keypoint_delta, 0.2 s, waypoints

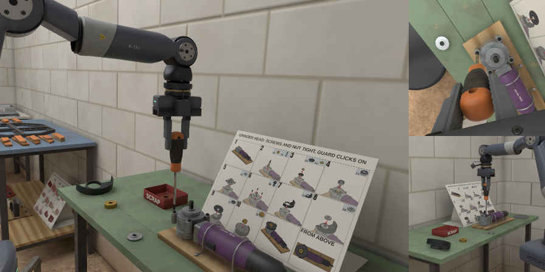R -61 158 755, 1 100 0, 90 -1 44, 31. Camera 411, 1 17 98, 100 -6 0

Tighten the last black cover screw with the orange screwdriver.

R499500499534499507466500494
